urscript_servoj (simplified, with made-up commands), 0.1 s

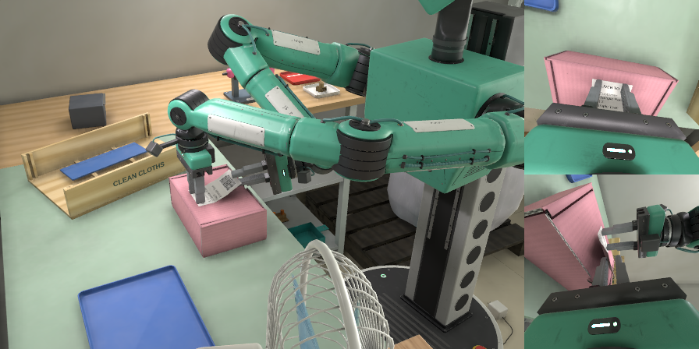R joints 111 15 -128 129 33 -115 49, 556 -140 117, 90 -40 -17, 16 -7 99, 14. L joints 96 -11 -91 50 -84 92 54, 652 -165 96, 0 0 -100, -14 -99 0, 37. Torso joints 509. Base. Camera 1077 761 733, -47 -72 -50, -84 55 -1
right: servoj([1.9389, 0.2699, -2.2305, 2.2567, 0.5721, -2.0107, 0.8581])
right: rq_move(222)
left: servoj([1.6766, -0.1989, -1.5860, 0.8779, -1.4693, 1.6101, 0.9401])
left: rq_move(169)
set_torso([0.509])
set_base([0.000, 0.000, 0.0000])

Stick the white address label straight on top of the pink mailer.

right: servoj([2.0036, 0.1838, -2.2835, 2.3041, 0.6764, -2.0202, 0.9931])
left: servoj([1.6715, -0.2015, -1.5897, 0.8721, -1.4712, 1.6083, 0.9363])
set_base([0.000, 0.000, -0.0001])
